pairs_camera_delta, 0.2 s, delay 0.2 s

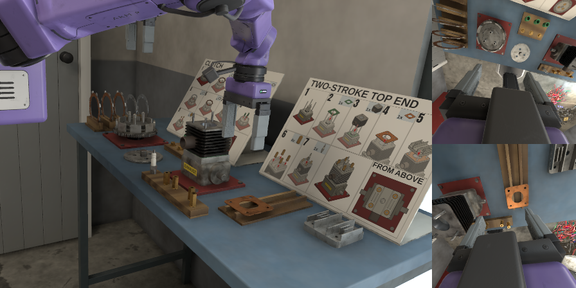R 56 -14 845, -9 96 28, 58 28 -77, 89. L -224 -282 1150, -8 96 28, 61 27 -75, 94. Base. Camera 371, 8 -96 -28

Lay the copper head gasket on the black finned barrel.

R: position x=+17 y=+100 z=-15 rotation rx=+0.0 ry=-0.5 rz=-0.6 | L: position x=+0 y=+0 z=+0 | base forward=+0 left=+0 turn_left=+0.0
